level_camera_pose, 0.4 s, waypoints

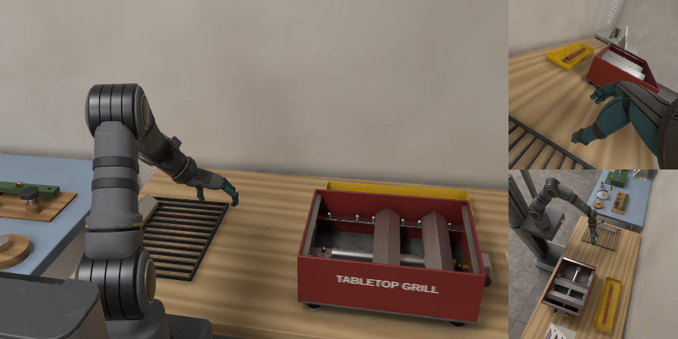R -116 662 1104, 9 92 37, 97 0 -23, 67, tips 13 -1 105, 20 79 105, 5 79 105. Base. Camera 1621, -2 47 88, 100 4 0
R471665526509592537597500477067t500500500i500500500m500500500 B500500500

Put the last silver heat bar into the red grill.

R434674537508593536597500477067
